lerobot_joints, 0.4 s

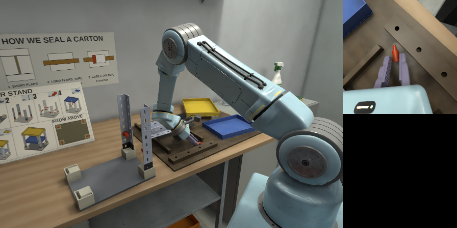R joints 8 56 -13 100 -46 68 -49, 448 -229 24, -59 -39 -71, -56 83 0, 19. Torso joints 578. Base. Camera 90 480 480, 52 -77 -38, -83 -56 -1
{"j1.pos": 8.1, "j2.pos": 56.1, "j3.pos": -13.0, "j4.pos": 100.4, "j5.pos": -46.0, "j6.pos": 67.6, "j7.pos": -48.7, "grip.pos": 26, "t1.pos": 578.1, "forward.pos": 0.0, "left.pos": 0.0, "turn_left.pos": 0.0}

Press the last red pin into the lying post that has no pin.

{"j1.pos": 8.1, "j2.pos": 56.1, "j3.pos": -13.0, "j4.pos": 100.4, "j5.pos": -46.1, "j6.pos": 67.5, "j7.pos": -48.7, "grip.pos": 0, "t1.pos": 578.1, "forward.pos": 0.0, "left.pos": 0.0, "turn_left.pos": 0.0}
